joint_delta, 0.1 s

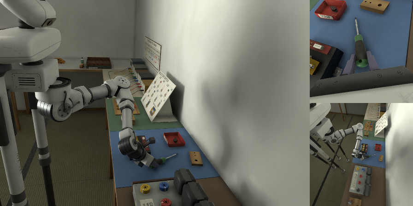R joints -50 94 120 136 146 94 -131, 661 16 21, 58 39 -71, 57 -82 1, 32. Torso joints 666. Base. Camera 491 -907 709, 16 92 -37, 99 -14 7

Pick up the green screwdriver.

R495507486507486501506468 B500500500
